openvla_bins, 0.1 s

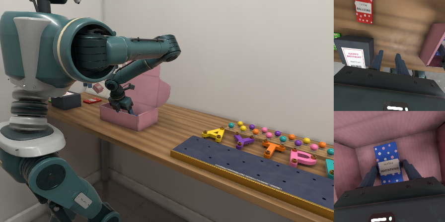R -206 28 1116, 16 75 64, 86 21 -46, 72. L -428 -141 1193, -7 95 31, 77 25 -58, 34. Base. Camera 408, 7 -95 -31

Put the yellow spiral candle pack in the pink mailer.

128 117 124 128 128 128 167 128 128 128 128 128 128 79 128 128 128
